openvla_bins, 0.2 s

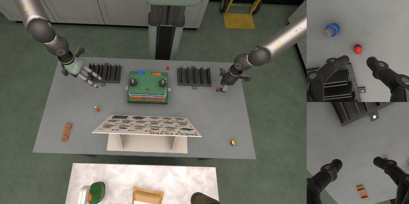R -367 -126 848, -3 37 93, 94 34 -11, 51, tips 0 -35 145, 23 102 129, 0 33 147, -23 102 130. L 390 -92 955, -3 36 93, -28 89 -36, 27, tips 0 24 145, 23 -103 129, 0 -22 146, -23 -103 129. Base. Camera 906, 3 -37 -93

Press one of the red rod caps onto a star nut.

128 128 128 128 128 128 102 128 128 128 128 128 128 128 128 128 128 128 128 127 133 141 128 128 128 56 128 128 128 128 128 128 128 128 128 128 128 128 128 128 128
